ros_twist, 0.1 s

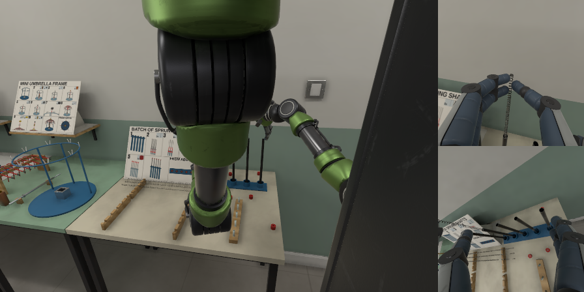R 721 214 1063, 68 34 -65, -1 -88 -47, 126, tips 0 -75 146, 12 74 147, -12 74 147. L 761 375 1128, 98 21 2, 21 -98 0, 2, tips 0 9 145, 12 -10 146, -12 -10 146. Base. Camera -180 155 1364, 89 21 -40, 22 -97 -2

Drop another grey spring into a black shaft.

right_twist: {linear: {x: 0.000, y: 0.000, z: 0.000}, angular: {x: 0.00, y: 0.00, z: 0.00}}
right_gripper: {position: 0.126}
right_thumb: {thumb_x: 0.000, thumb_y: 0.000, thumb_z: 0.000}
right_index: {index_x: 0.000, index_y: 0.000, index_z: 0.000}
right_middle: {middle_x: 0.000, middle_y: 0.000, middle_z: 0.000}
left_twist: {linear: {x: -0.010, y: 0.002, z: -0.217}, angular: {x: 0.00, y: 0.00, z: 0.00}}
left_gripper: {position: 0.000}
left_thumb: {thumb_x: 0.000, thumb_y: 0.000, thumb_z: 0.000}
left_index: {index_x: 0.000, index_y: 0.000, index_z: 0.000}
left_middle: {middle_x: 0.000, middle_y: 0.000, middle_z: 0.000}
cmd_vel: {linear: {x: 0.000, y: 0.000}, angular: {z: 0.00}}
